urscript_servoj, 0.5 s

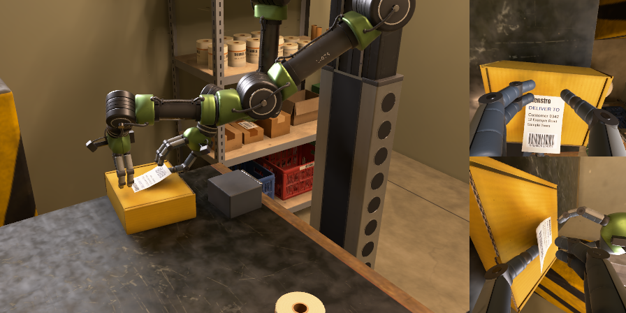R joints -27 -2 117 -14 -99 32, 550 -93 972, 85 -16 -49, 49 -5 87, 23, tips 0 -21 146, 12 19 146, -12 19 147. L joints -24 49 45 39 -83 104, 669 -115 958, 0 0 -100, -15 -99 0, 40, tips 0 29 145, 12 -27 146, -12 -28 147. Torso joints 670. Base. Camera 1096 1053 1612, -51 -74 -44, -82 57 0
servoj([-0.4768, -0.0397, 2.0425, -0.2408, -1.7262, 0.5623]) # right
rq_move(209) # right
set_thumb([0.000, -0.021, 0.146]) # right
set_index([0.012, 0.019, 0.146]) # right
set_middle([-0.012, 0.019, 0.147]) # right
servoj([-0.4172, 0.8598, 0.7810, 0.6784, -1.4533, 1.8137]) # left
rq_move(175) # left
set_thumb([0.000, 0.029, 0.145]) # left
set_index([0.012, -0.027, 0.146]) # left
set_middle([-0.012, -0.028, 0.147]) # left
set_torso([0.670])
set_base([0.000, 0.000, 0.0000])

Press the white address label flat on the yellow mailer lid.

servoj([-0.4358, 0.0077, 2.0130, -0.1566, -1.8269, 0.5450]) # right
set_thumb([0.000, -0.021, 0.145]) # right
servoj([-0.4352, 0.7162, 1.0727, 0.6686, -1.5584, 1.9208]) # left
rq_move(166) # left
set_thumb([0.000, 0.032, 0.145]) # left
set_index([0.012, -0.030, 0.146]) # left
set_middle([-0.012, -0.030, 0.146]) # left
set_base([0.000, 0.000, -0.0001])
